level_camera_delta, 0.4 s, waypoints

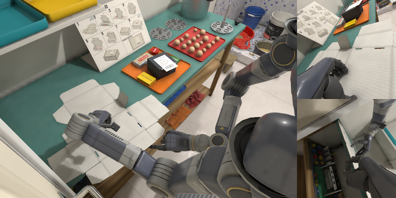R 81 753 383, -36 82 44, -93 -37 -8, 0, tips 33 78 95, 30 109 122, 5 40 64, -10 37 59, -22 37 54. L -166 707 428, 6 100 1, -8 2 -100, 65, tips 15 -7 124, 21 -86 125, 4 -87 125, -12 -87 122, -28 -89 109. Base. Camera 1544, 1 76 65, 100 -2 0

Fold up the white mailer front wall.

R486462518495500495500t500500500i499501499m500500500r500500500l500500501 L501514499500500498498t496495500i500500500m499494502r500500500l500500500 B500500500
